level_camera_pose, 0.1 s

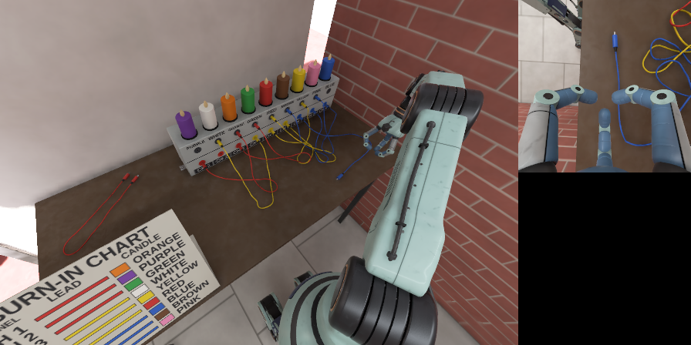R 443 613 549, -33 91 -25, -17 21 96, 24, tips 0 -20 133, 17 10 132, -17 10 132. Base. Head -28 54. Camera 710, 0 81 59, 100 0 0
R611653387467591475483521596024t500500500i500500500m500500500 B500500500 E500500

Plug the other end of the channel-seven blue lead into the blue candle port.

R608654386464589472461513591024
